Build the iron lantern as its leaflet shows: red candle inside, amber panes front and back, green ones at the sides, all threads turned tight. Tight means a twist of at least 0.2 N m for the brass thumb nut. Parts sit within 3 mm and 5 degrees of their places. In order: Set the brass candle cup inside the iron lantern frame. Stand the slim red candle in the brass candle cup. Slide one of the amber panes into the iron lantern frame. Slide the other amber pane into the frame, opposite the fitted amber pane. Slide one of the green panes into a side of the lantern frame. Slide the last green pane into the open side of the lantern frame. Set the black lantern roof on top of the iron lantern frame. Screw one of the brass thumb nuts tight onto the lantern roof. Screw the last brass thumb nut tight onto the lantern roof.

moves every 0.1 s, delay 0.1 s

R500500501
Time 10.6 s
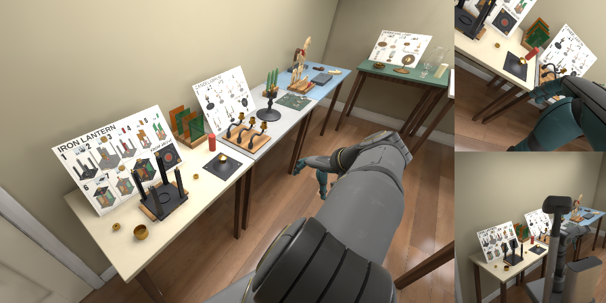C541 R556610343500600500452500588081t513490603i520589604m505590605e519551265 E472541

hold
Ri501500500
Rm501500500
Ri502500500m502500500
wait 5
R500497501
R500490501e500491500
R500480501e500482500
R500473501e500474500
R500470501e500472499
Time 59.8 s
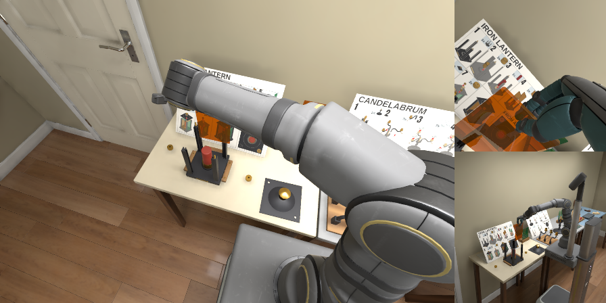C556 R488598347504599512529487595000t513534604i521544606m506545605e542546264 E516556

R467514488
R483509493
hold
hold
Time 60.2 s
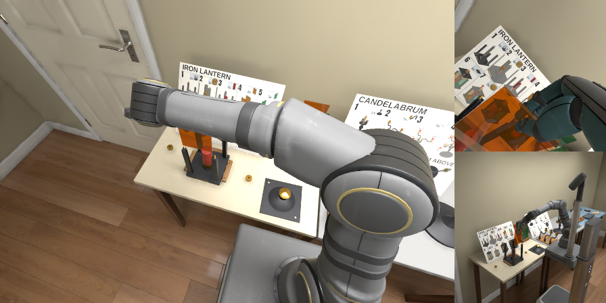C556 R477602343504599513529487595000t513534604i521544606m506545605e539550273 E516556

hold
hold
hold
hold
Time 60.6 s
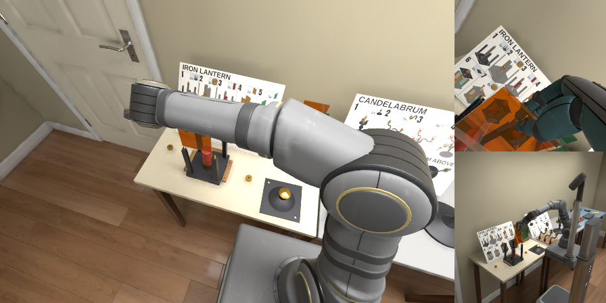C556 R477602343504599512529487595000t513534604i521544606m506545605e539550273 E516556

R502499501
R503498501
hold
hold
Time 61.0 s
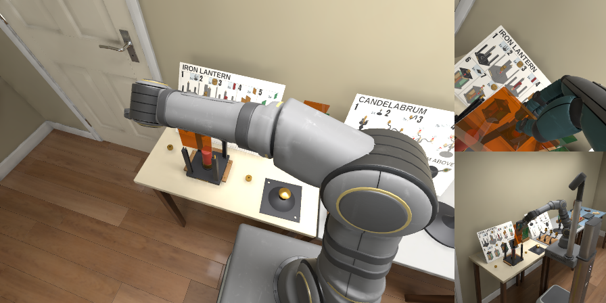C556 R477602343504599512529487595000t513534604i521544606m506545605e539550273 E516556

hold
hold
R501502500499503500500
R500506500497504499500
R500512500497504499500e497506514
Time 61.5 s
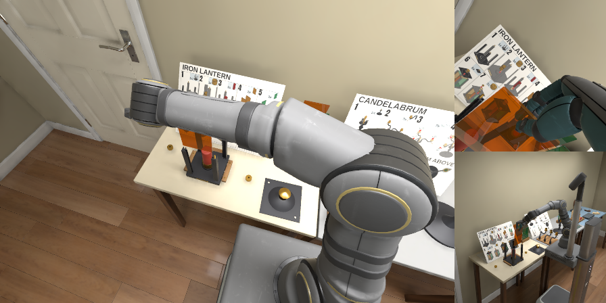C556 R477602343504599512531487594000t513534604i521544606m506545605e539550273 E516556

R501515500
R502512500
hold
hold
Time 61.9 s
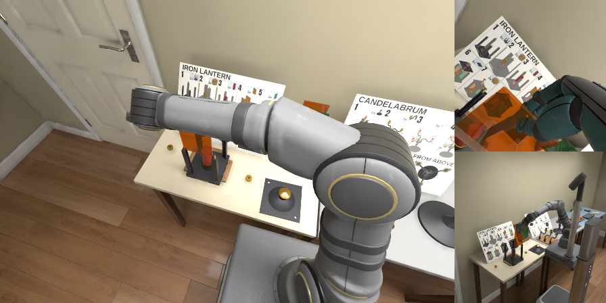C556 R477607343506599509533489594000t513534604i521544606m506545605e538551277 E516556

R501500500
hold
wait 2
R502500500
R502502500
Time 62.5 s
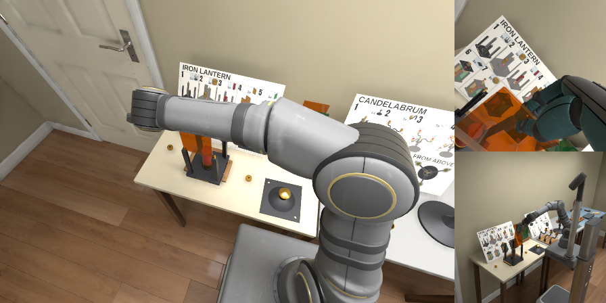C556 R477607343505599509533489594000t513534604i521544606m506545605e538551277 E516556

R502504500
R502506500
R502506499
hold
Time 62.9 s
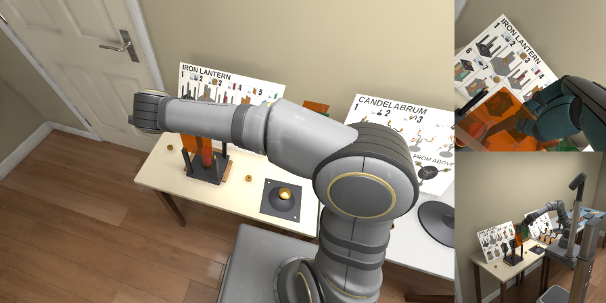C556 R477609343505599509533489594000t513534604i521544606m506545605e538551277 E516556

R501501500
hold
hold
hold
R501511500
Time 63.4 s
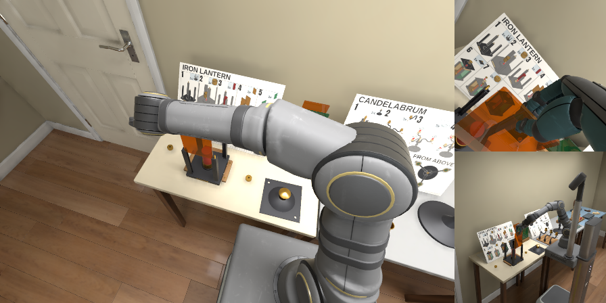C556 R477610343505599509533489594000t513534604i521544606m506545605e538552277 E516556

R501525500500500499500
R501542501
R501553501t506533481i494482491
R501560501
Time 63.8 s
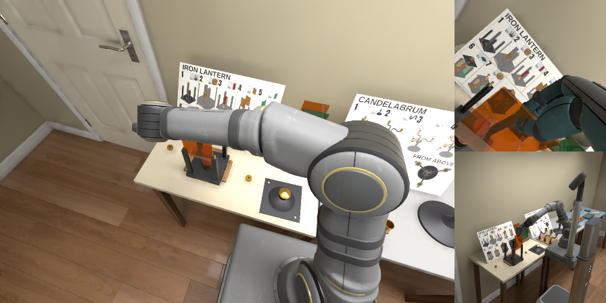C556 R477616343506599509533489594000t513534604i521544606m506545605e537553279 E516556

R501562500e492517524
R502558499
R502552499
R502540500
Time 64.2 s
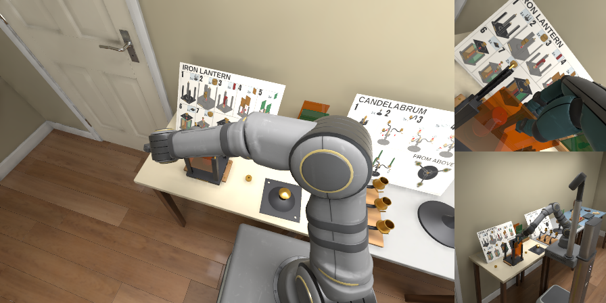C556 R477636343507599509533489594000t513534604i520544606m506545605e534558287 E516556

R501529500
R501516500
hold
hold
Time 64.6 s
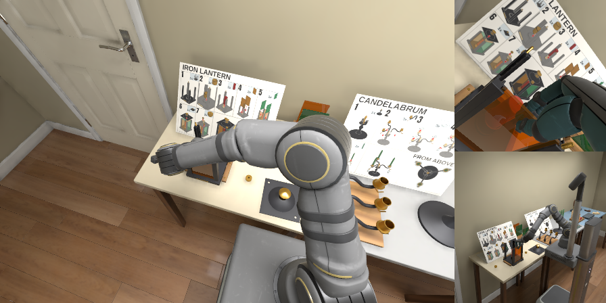C556 R477648343506599509533489594000t513534604i520544606m506545605e531562291 E516556

hold
R501501500t505526487i496486493m499490495
Rt501509497i499495498m500497498
Rt500499500i500501500m500501500
Rt500499500i500501500
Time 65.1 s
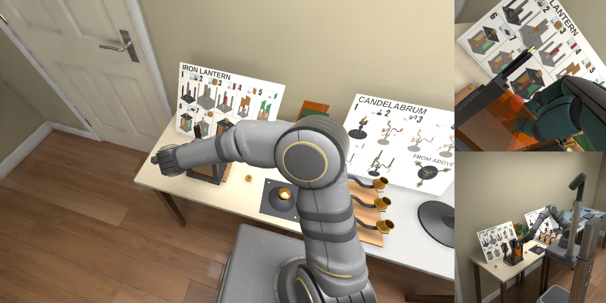C556 R477648343506599510533489594000t513533605i520545606m506545605e531562291 E516556

Rt500498500i500502500m500501500
Rt500498500i500502500m500502500
Rt500495500i500507500m500506500
Rt500494499m499507500
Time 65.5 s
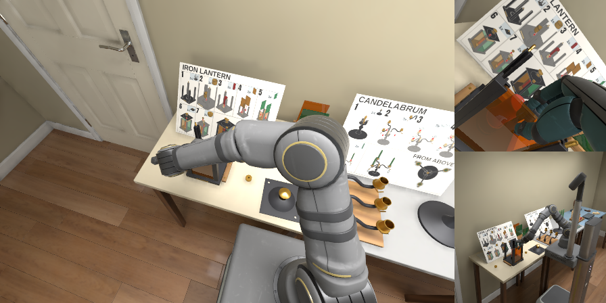C556 R477648343506599509533489594005t513530605i520547606m506548605e531562291 E516556

Rt500496500m499504501
Rm500501500
hold
Ri500500499
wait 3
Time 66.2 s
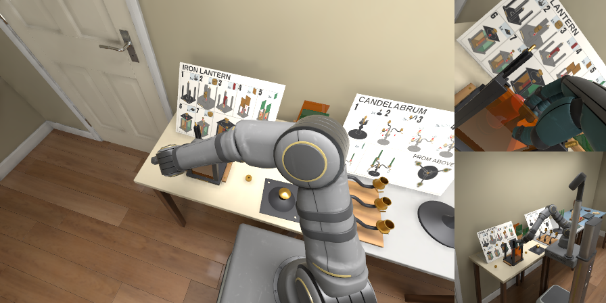C556 R477648343506599509533489594015t513526605i520553605m506552605e531562291 E516556

R501488500t500497500i500503501m500503501
R503476501
R513466506t500497500i500503500m500504500
R525464513500499500500
R540468522
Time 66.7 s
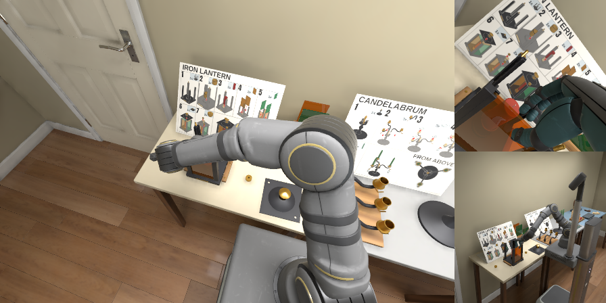C556 R478643343506599509533489594020t513523605i520555606m506555605e533559289 E516556

R552473528500499501500
R560481532e529485481
R563485534
R564490535
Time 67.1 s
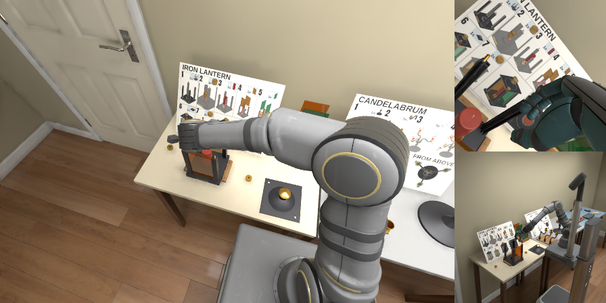C556 R490634350506599510532489594022t512522605i520556605m506557605e542553281 E516556

R565493536
R565495536500499500500
R566496535
R566497535
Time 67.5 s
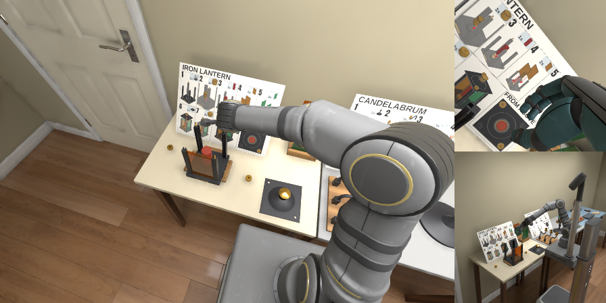C556 R513631363505599509532490594022t512522605i520556605m506557605e549551278 E516556

R565499535
R565500536501500501500
R565502535
R565502535501499501500e529515515
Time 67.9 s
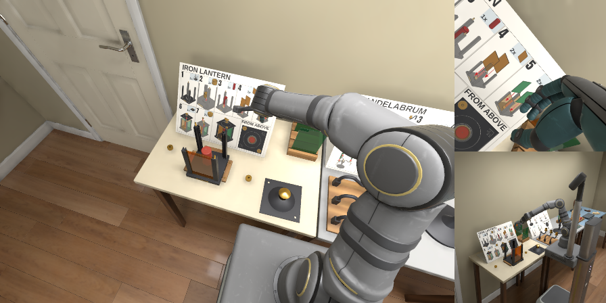C556 R534630375505599509531490595022t512522605i520556605m506557605e555553280 E516556

R566503535
R565504535
R565505535
R565507535
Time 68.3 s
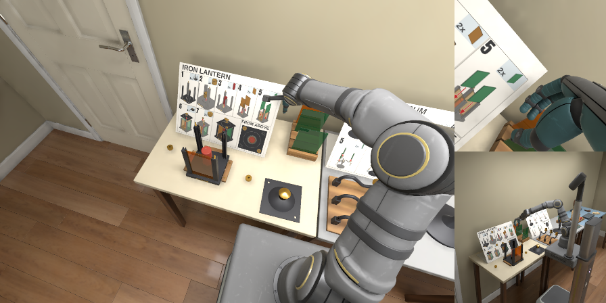C556 R555631386504599509530490595022t512522605i520556605m506557605e564558285 E516556

R565508535500499500500
R564510535
R562513533
R552515528501499501500
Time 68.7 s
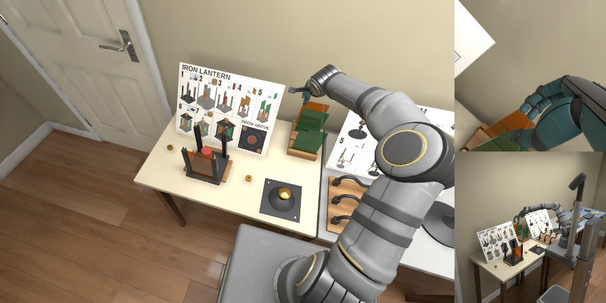C556 R575634398503600509530490595022t512522605i520556605m506557605e574569292 E516556

R540516521
R524512512
hold
hold
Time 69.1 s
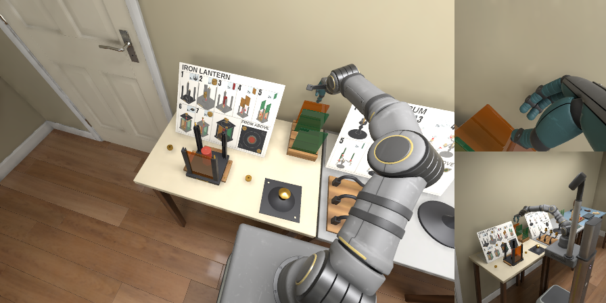C556 R590639405502600509529490595022t512522605i520556605m506557605e579581298 E516556

hold
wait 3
R499500500
hold
hold
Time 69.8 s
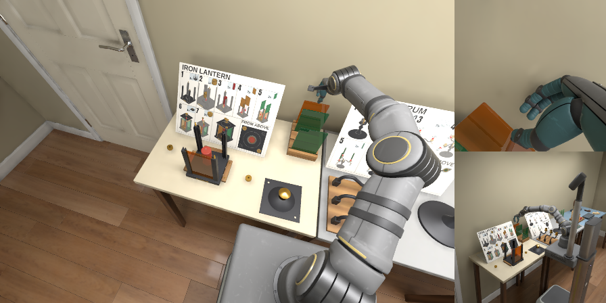C556 R591639406503599510529490595022t512522605i520556605m506557605e580581298 E516556

hold
hold
R500506499500501500500
R500513499
R500520499
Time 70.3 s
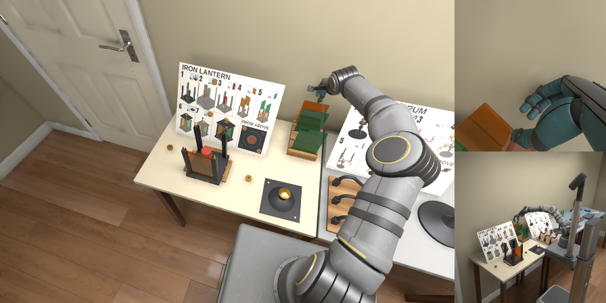C556 R590640406503599510529490595022t512522605i520556605m506557605e580581298 E516556

R501524499e502508503
R501522500e502509503
R501519500e502508503
R500512500e501505502
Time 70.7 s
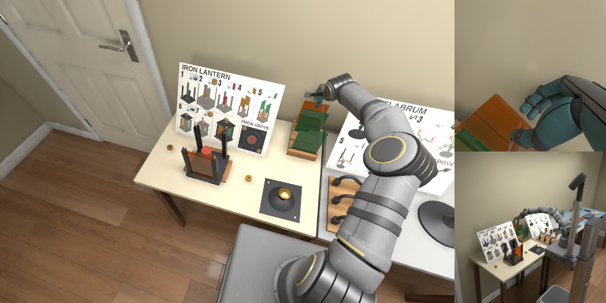C556 R590647406503599510530490595022t512522605i520556605m506557605e580583299 E516556

Re500502501
hold
Rt500504500i500498500m500498500
Rt500507500i500495500m500495500
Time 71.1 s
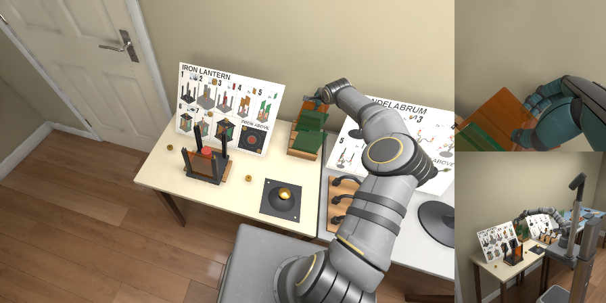C556 R590650406503599510530490595022t512522605i520556605m506557605e580585300 E516556

hold
Rt500506500i500495500m500495500
Rt500505500i500495500m500495500
Rt500505500i500495500m500495500
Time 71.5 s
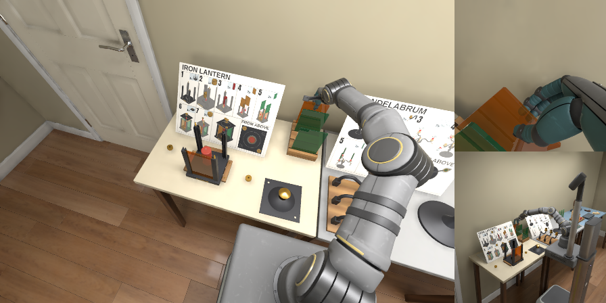C556 R590650406503599510530490595011t513529605i520551605m506552605e580585300 E516556

Rt500505500i500495500m500495500
Rt500505500i500495500m500495500
Rt500502499i499498500m499499500
Rt501514494i498494497m499495497
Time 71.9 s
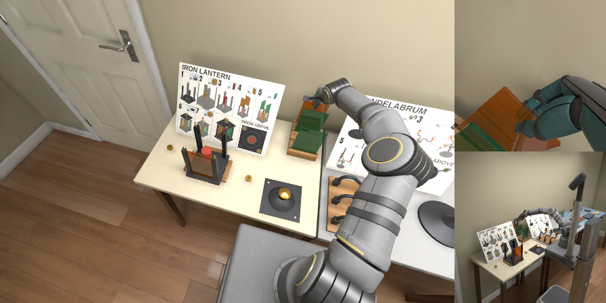C556 R590650406503599510530490595002t513533605i521547606m506547606e580585300 E516556

Rt503527486i497488494m499489493
Rt505534480i496484492m499485491
Rt505532481i496484492m498485491
Ri495484492
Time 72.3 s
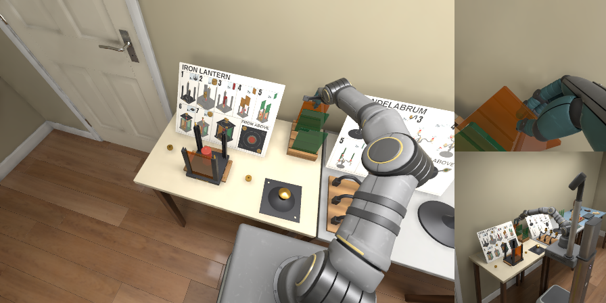C556 R590650406503599510530490595000t513535604i521546605m506546605e580585300 E516556

Rm499484491
R501499499i497483492
hold
hold
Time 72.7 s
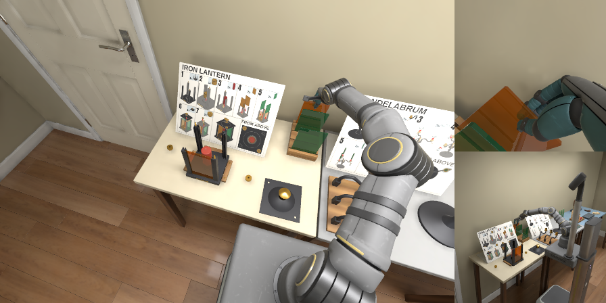C556 R590650406503599510530490595000t512536604i520546605m505546605e580585300 E516556

hold
R500492500
R500484500
R500469500
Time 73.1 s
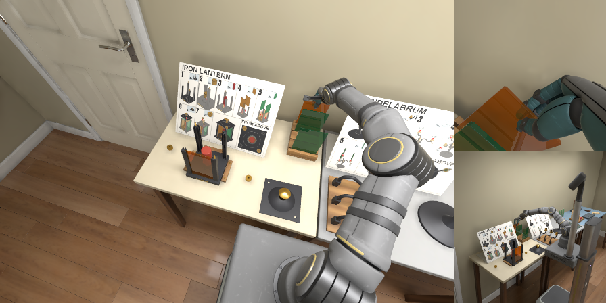C556 R590649406503599510530490595000t512535604i521546605m506546605e580585300 E516556

R501456500
R500442499
R500433499500500500500
R500428499
